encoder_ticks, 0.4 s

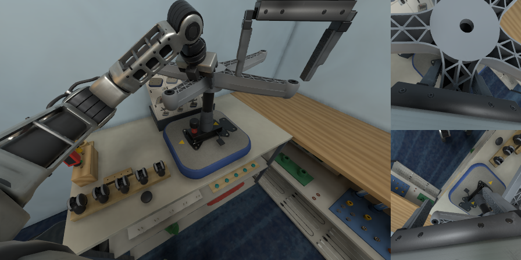R joints 134 25 -103 89 -50 98 -117, 397 -84 525, 0 0 -100, 0 100 0, 110. L joints 77 19 -52 89 51 -97 -143, 579 68 410, 52 -14 -84, -27 -96 -1, 59. Torso joints 476. Base. Head 10 44. Camera 123 14 613, 71 13 -69, 17 -98 0
3578,2330,879,3064,1477,3161,714,110,2922,2262,1456,3056,2632,940,419,59,476,0,0,2048,2162,2546

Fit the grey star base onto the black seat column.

3580,2332,880,3069,1478,3160,717,110,2904,2275,1452,3088,2612,959,431,49,477,0,0,2048,2163,2545
